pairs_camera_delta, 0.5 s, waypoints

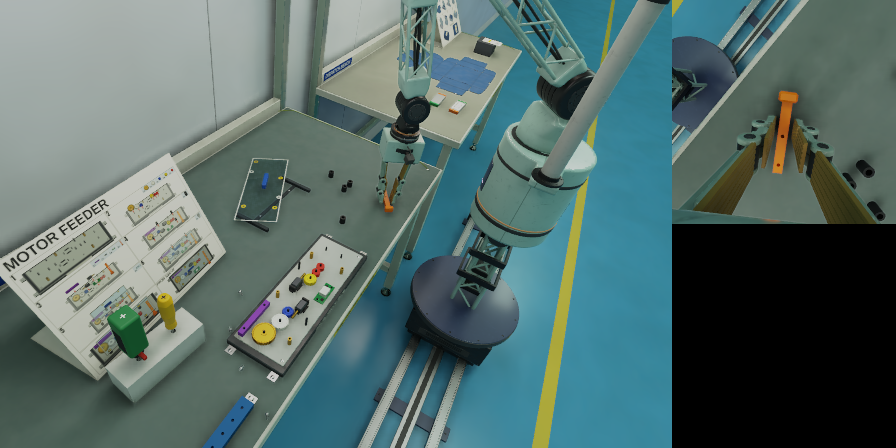R 176 -97 1427, -13 72 68, -99 -3 -15, 28. Base. Camera 1705, 13 -72 -68

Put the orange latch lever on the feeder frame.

position x=+0 y=+0 z=+0 grip=-17 | base forward=+0 left=+0 turn_left=+0.0
